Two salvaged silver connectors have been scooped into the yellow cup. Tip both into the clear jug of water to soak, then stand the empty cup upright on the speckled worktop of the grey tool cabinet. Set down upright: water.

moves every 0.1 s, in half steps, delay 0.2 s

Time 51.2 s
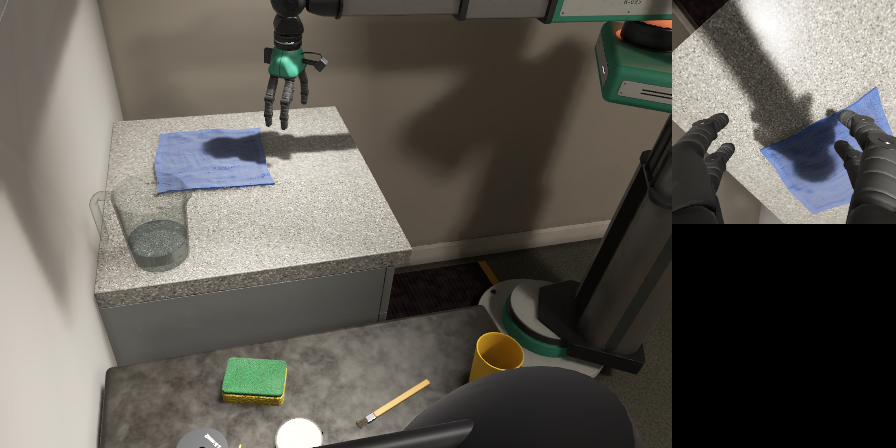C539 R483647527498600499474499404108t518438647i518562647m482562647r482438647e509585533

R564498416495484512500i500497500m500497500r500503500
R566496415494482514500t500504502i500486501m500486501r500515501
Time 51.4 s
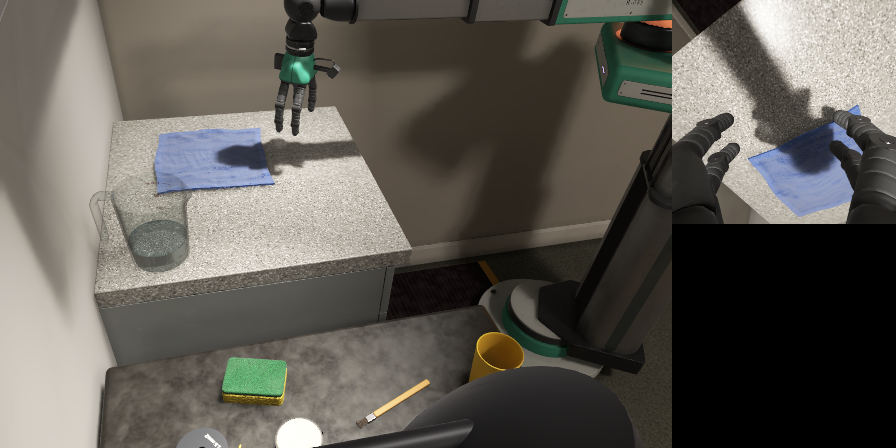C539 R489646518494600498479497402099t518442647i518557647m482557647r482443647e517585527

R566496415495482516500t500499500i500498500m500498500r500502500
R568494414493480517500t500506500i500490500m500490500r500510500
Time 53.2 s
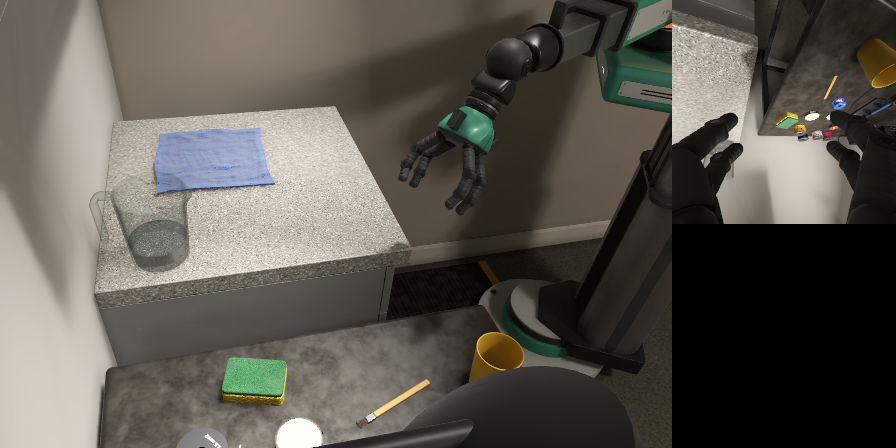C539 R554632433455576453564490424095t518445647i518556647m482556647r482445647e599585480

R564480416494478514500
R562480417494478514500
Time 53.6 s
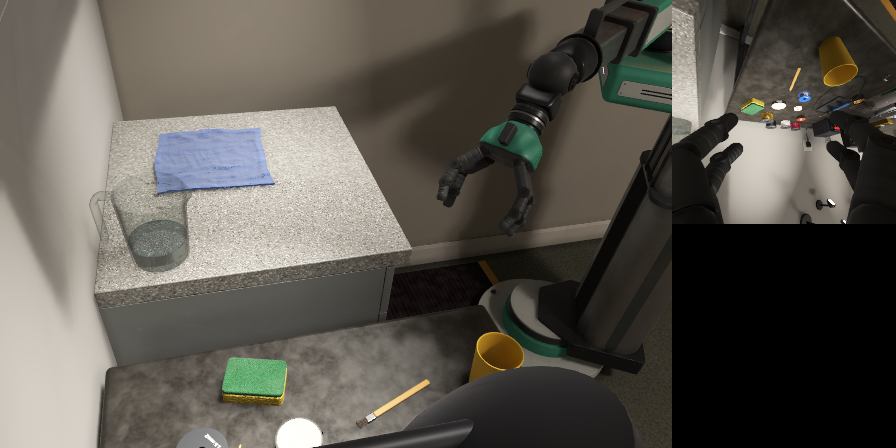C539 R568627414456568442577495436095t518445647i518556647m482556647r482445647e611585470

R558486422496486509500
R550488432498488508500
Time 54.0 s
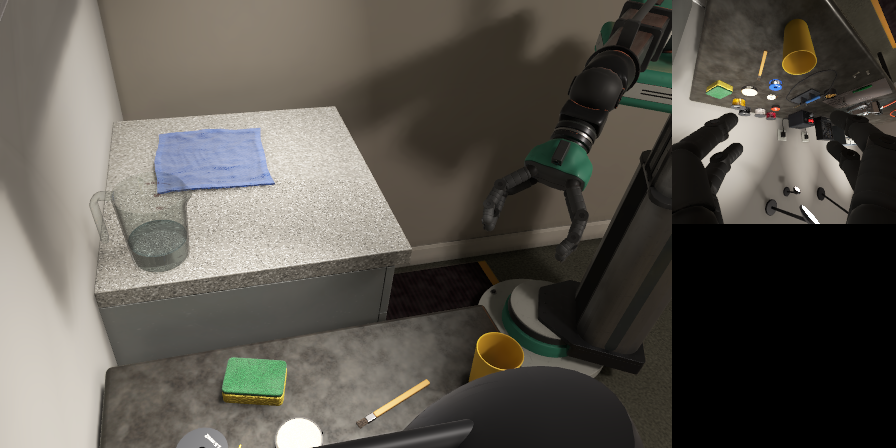C539 R581624397457563435583500445095t518445647i518556647m482556647r482445647e621585458

R510496485
hold
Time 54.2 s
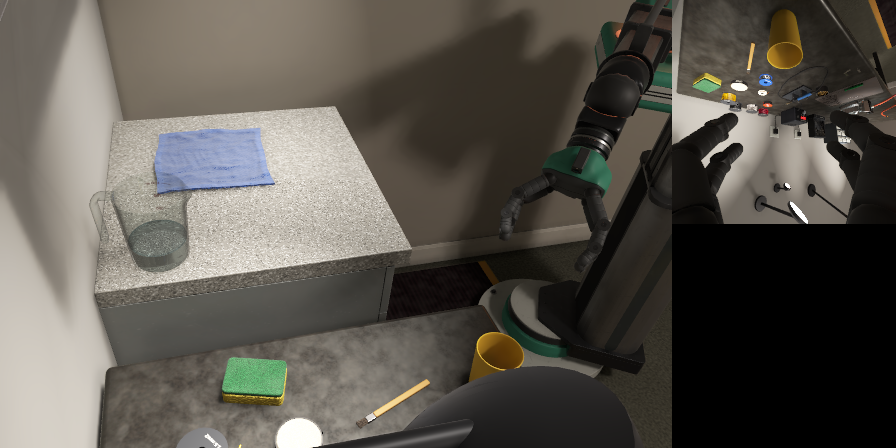C539 R584623393458562434585500447095t518445647i518556647m482556647r482445647e623585456

hold
hold
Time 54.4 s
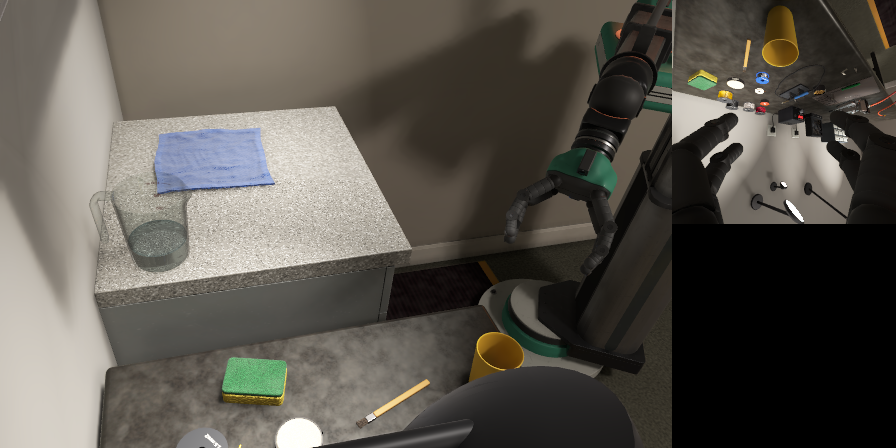C539 R585623393458561433585501448095t518445647i518556647m482556647r482445647e623585455

R500502500
R500512500e500510500
R500524500e500524500
R500534500e501534502
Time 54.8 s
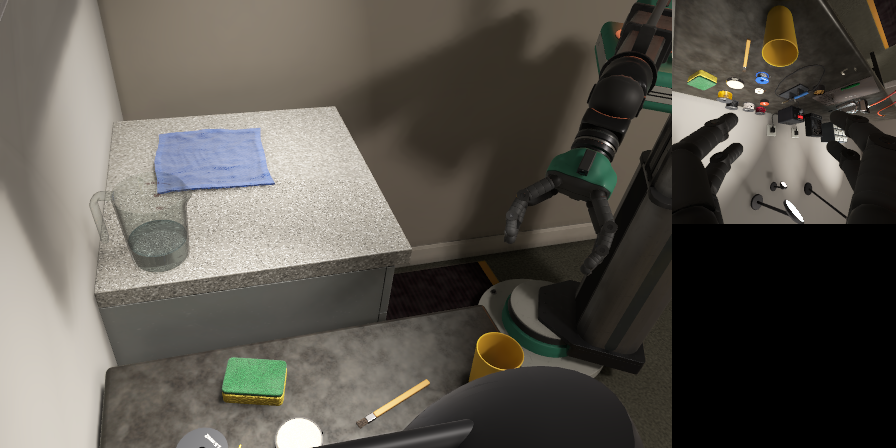C539 R585623393458562433585500448095t518445647i518556647m482556647r482445647e623585455

R500542500e499538498
R500552500e498544496
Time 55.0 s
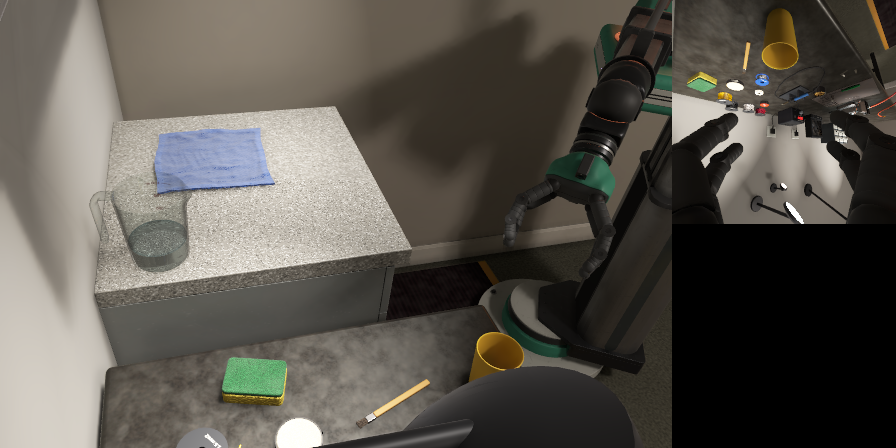C539 R585626393458562433585500448095t518445647i518556647m482556647r482445647e623588455

R500558500e495544496
R500556500e498544496
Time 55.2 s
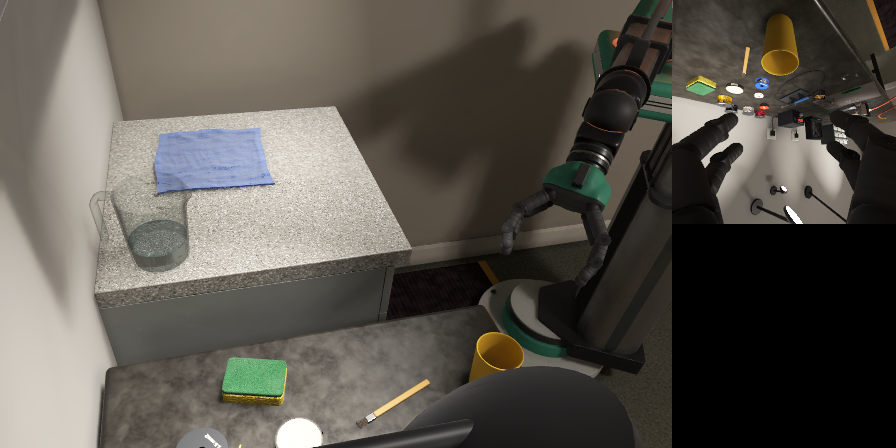C539 R585631393459562433585500448095t518445647i518556647m482556647r482445647e623595455

R500550500e499542498
R500548500e500542500
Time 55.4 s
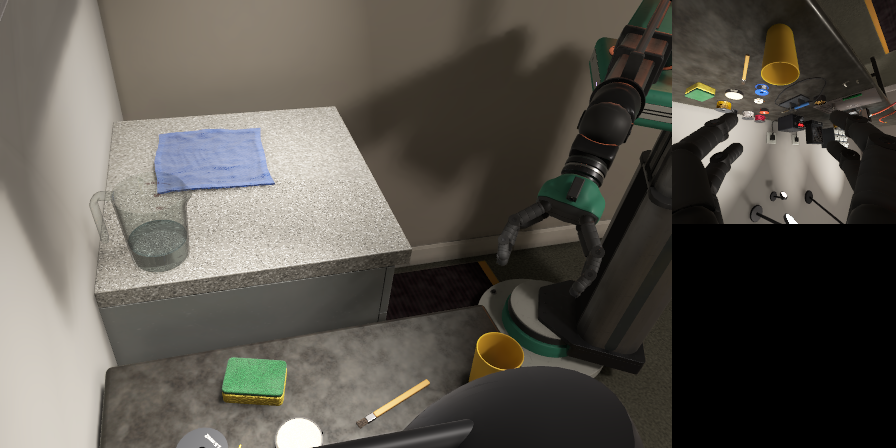C539 R585637393459563434585500448095t518445647i518556647m482556647r482445647e623600454

R500550500e500544500
R500550500e500544500
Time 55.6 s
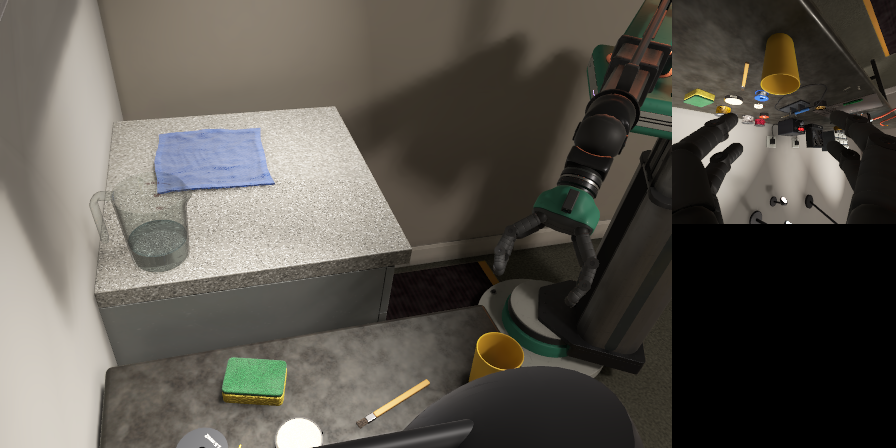C539 R585641393459563434585500448095t518445647i518556647m482556647r482445647e623602454

R500548500e500544500
R500550500e500544500
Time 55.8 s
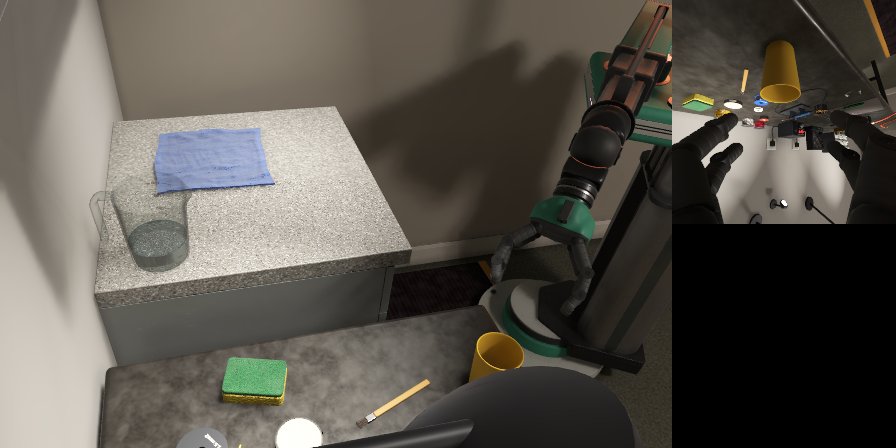C539 R585647393459563434585500448095t518445647i518556647m482556647r482445647e623610454

R500550500e500544500
R500550500e500544500
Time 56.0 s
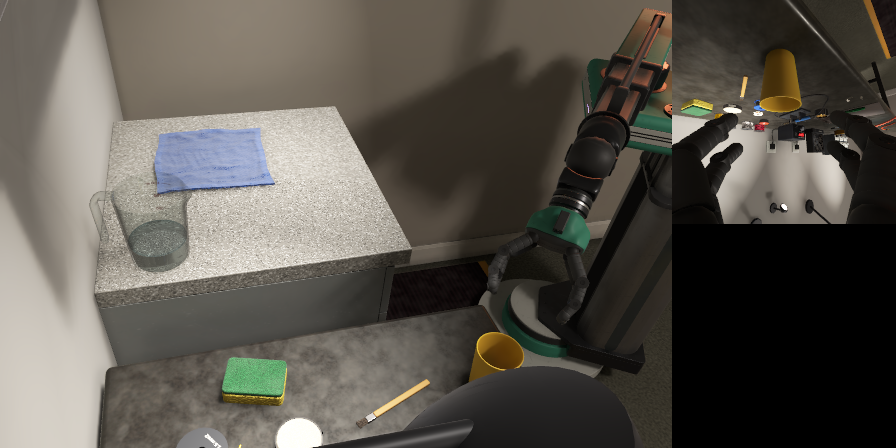C539 R585652393459563434585500448095t518445647i518556647m482556647r482445647e623615455

R500550500e500544500
R500550500e500544500
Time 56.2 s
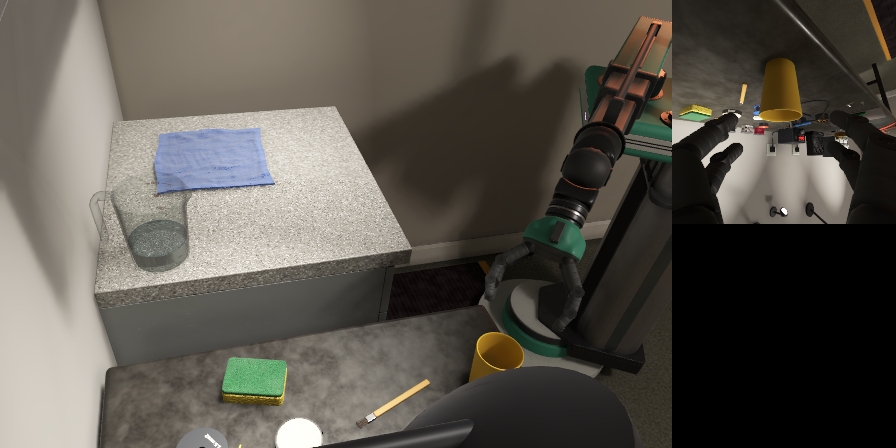C539 R585656393459563434585500448095t518445647i518556647m482556647r482445647e623617454

R500550500e500544500
R500546500e501544502
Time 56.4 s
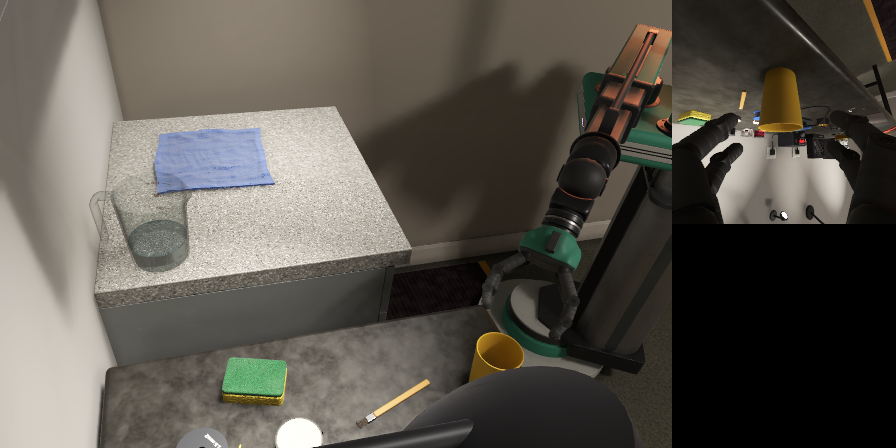C539 R585662393459563434585500448095t518445647i518556647m482556647r482445647e623625454

R500540500e502544504
R500530500e503534505
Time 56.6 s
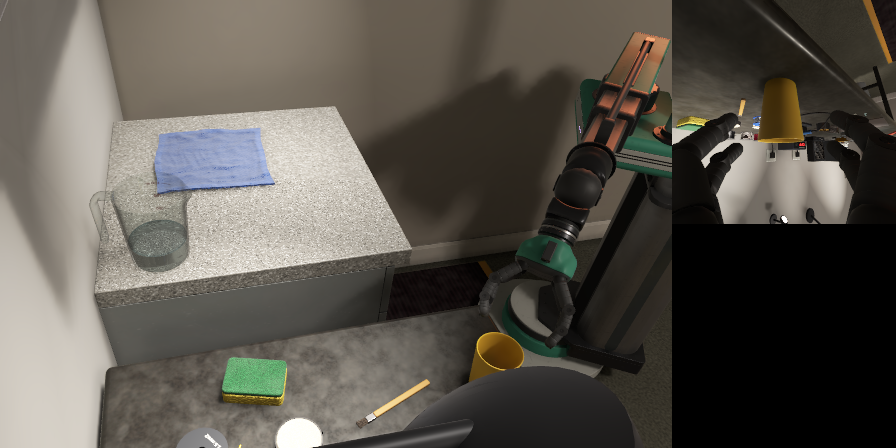C539 R585667393459563434585500448095t518445647i518556647m482556647r482445647e623630455

R500516500e501518502
hold
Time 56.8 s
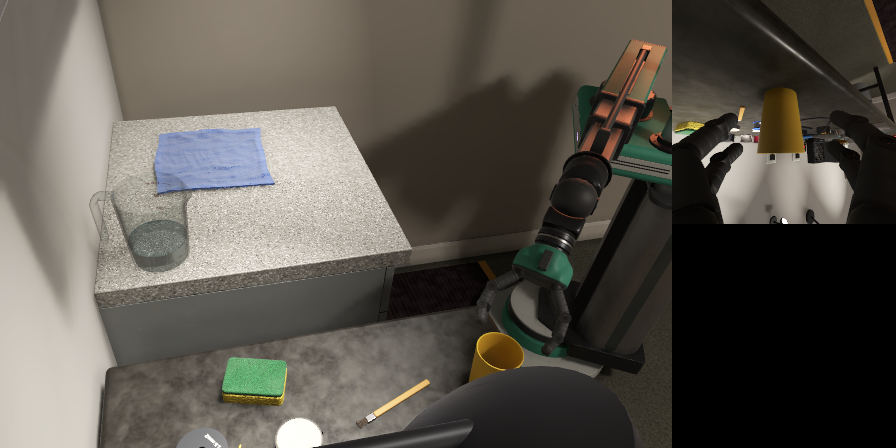C539 R585671393459562433585500448095t518445647i518556647m482556647r482445647e623634455

hold
R489498488t500504500i500497500m500497500r500504500
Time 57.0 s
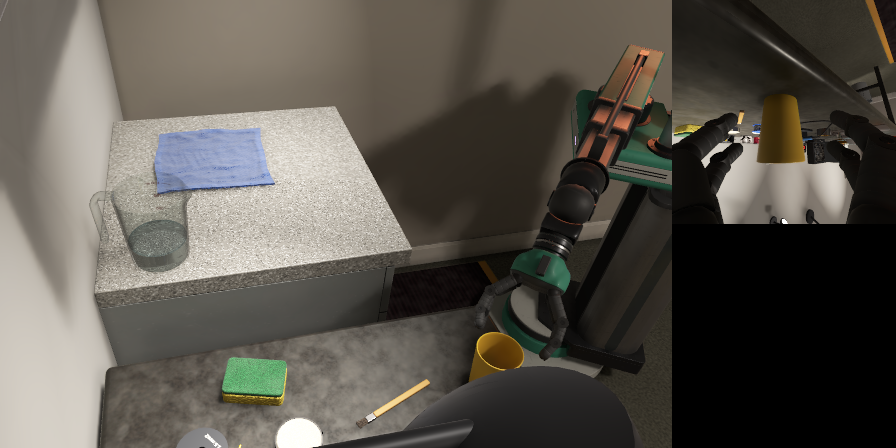C539 R585672393458562433585500448095t518445647i518556647m482556647r482445647e623635455

R477500474t500505500i500495500m500495500r500505500
R469500462499502498500i500495500m500495500r500505500
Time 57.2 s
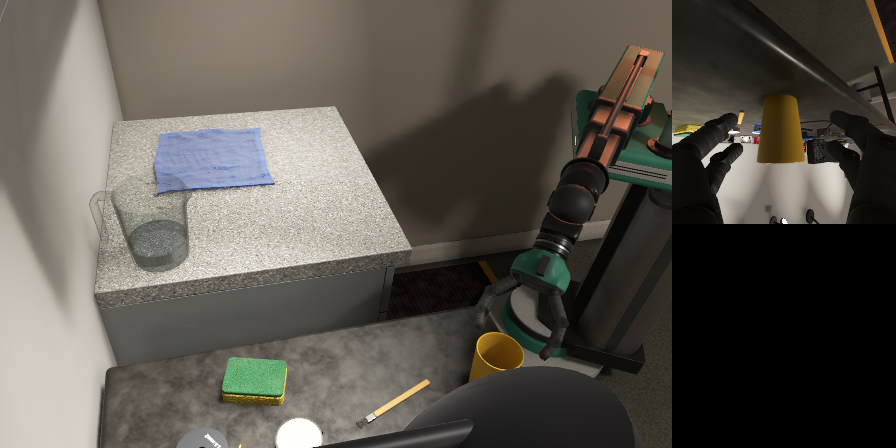C539 R585672392458561433585500448095t518445647i518556647m482556647r482445647e622634454

R468500461t500502500i500495500m500495500r500505500
R471500463500500500500t500501500i500495500m500495500r500505500
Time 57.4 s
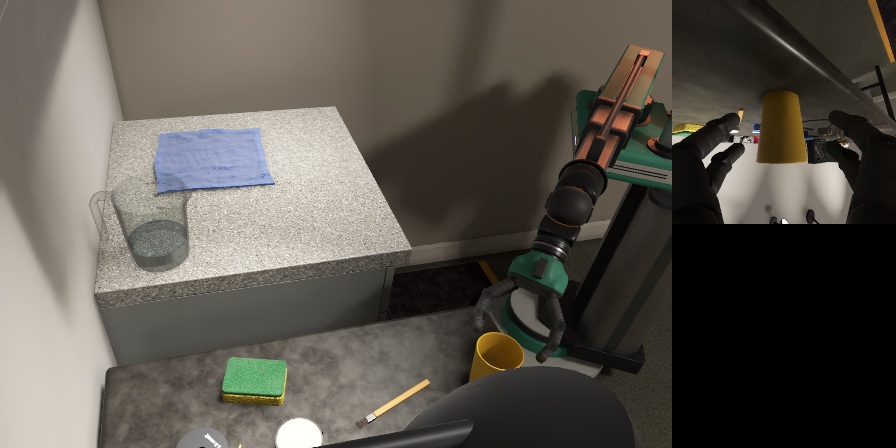C539 R581672389458562433585500447088t518449647i518552647m482552647r482448646e619634450

R480500470t500502500i500495500m500495500r500505500
R486500478t500503500i500495500m500495500r500505500
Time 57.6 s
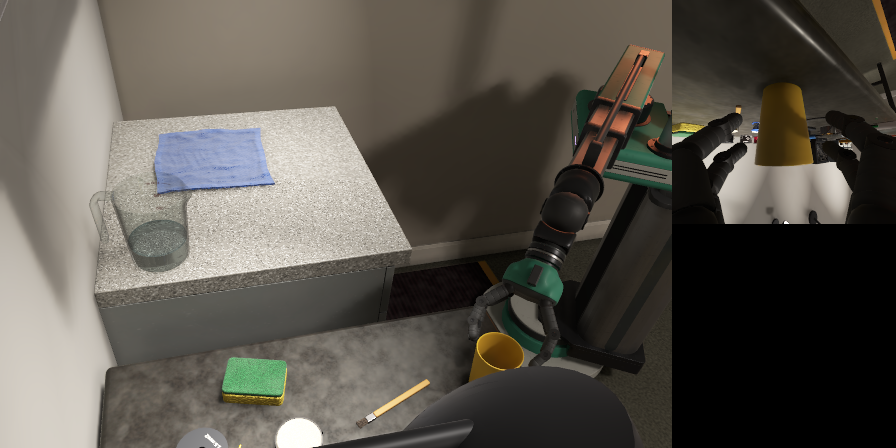C539 R578672384458562433585500447084t518450647i518550647m482550647r482451646e616634446

R491500487t500503500i500495500m500495500r500505500
Rt500503500i500495500m500495500r500505500
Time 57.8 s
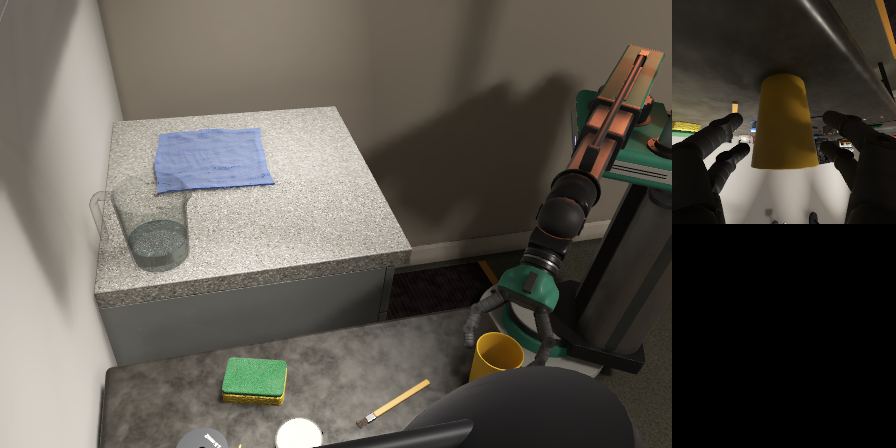C539 R576672381458562433585500447080t518451647i518547647m482547647r482454646e614634443

R499498498t500504500i500495500m500495500r500505500
Ri500495500m500495500r500505500
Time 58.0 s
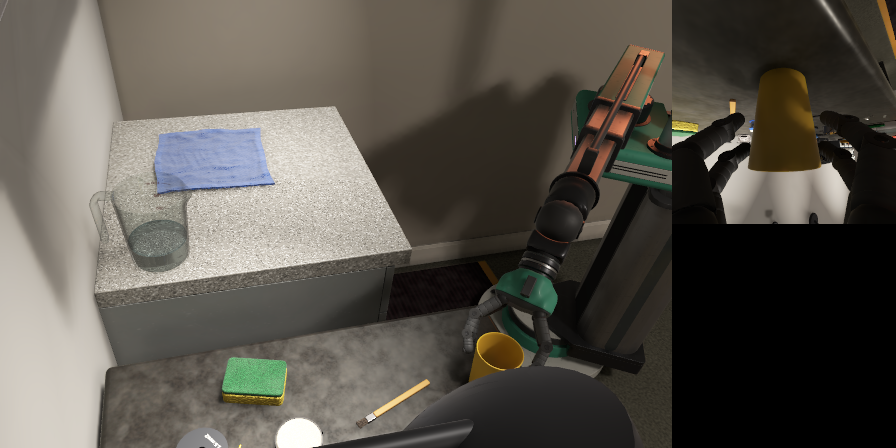C539 R575672380458562433585500447075t518453647i518544646m482544647r482457646e614634442

R500500500t500504500i500495500m500495500r500505500
Rt500505500i500495500m500495500r500501500
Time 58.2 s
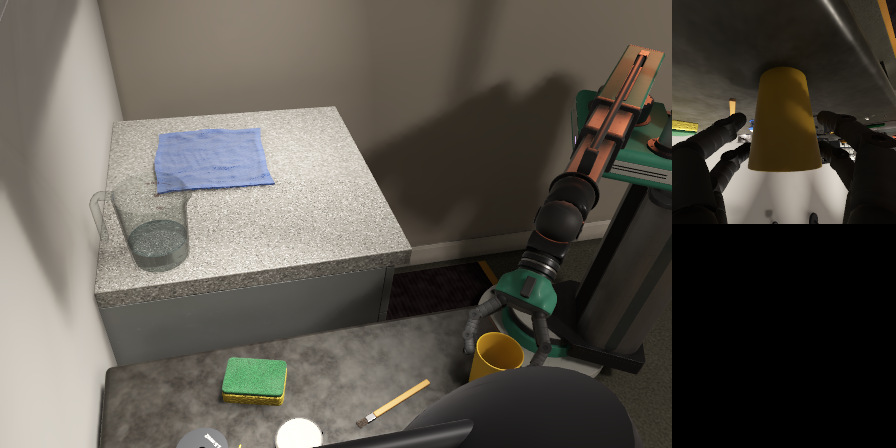C539 R575672380458561433585500447070t518455647i518541647m482541647r482460646e614634442

Rt500505500i500495500m500500501
Rt500505500i500495500m500501500
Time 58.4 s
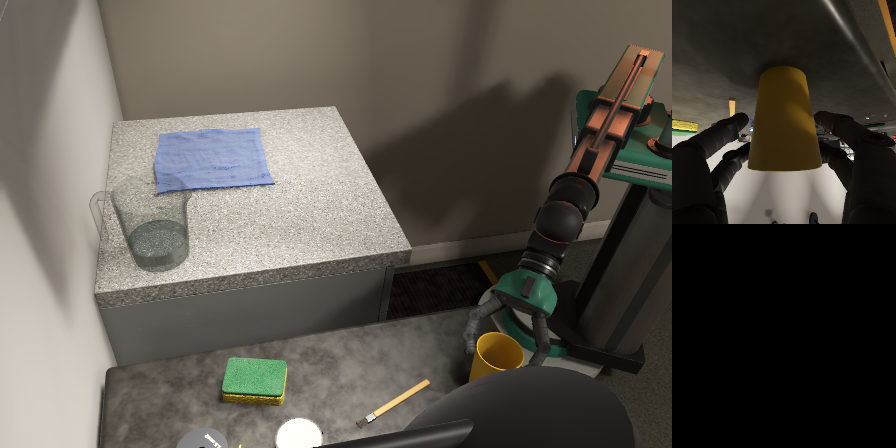C539 R575672380458561433585500447065t518457647i518538647m482540647r482461647e614634442

Rt500505500i500501500r500501500
Rt500505500i500501500r500501500
